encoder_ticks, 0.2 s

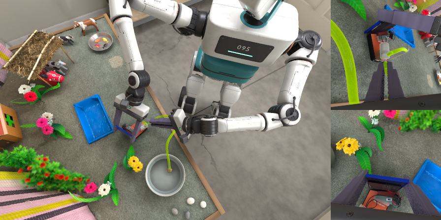R joints -32 129 20 112 -108 43 76, 572 -382 80, 62 -15 -77, -25 -97 -1, 79. L joints 77 -2 -81 68 -78 40 34, 480 -282 53, 1 -85 -52, -38 -49 79, 8. Torso joints 222. Camera 692 -171 782, -36 -10 -93, -27 96 1
1680,3519,2279,3318,821,2532,2909,79,2920,2024,1124,2820,1165,2507,2433,8,222

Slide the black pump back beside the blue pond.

1680,3519,2280,3319,825,2531,2908,60,2919,2008,1130,2791,1172,2511,2416,0,222
